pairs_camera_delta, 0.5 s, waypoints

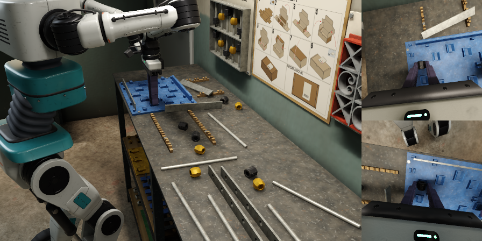R -106 -83 1380, 3 90 44, -30 -41 86, 36. L -122 -213 1591, 38 78 50, 29 41 -86, 26. Base. Camera 552, -2 -90 -43

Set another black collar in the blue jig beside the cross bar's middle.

R: position x=+2 y=-24 z=-18 rotation rx=+0.0 ry=+2.2 rz=+1.1 grip=+7 | L: position x=+0 y=+0 z=+0 grip=-10 | base forward=+0 left=+0 turn_left=+0.0
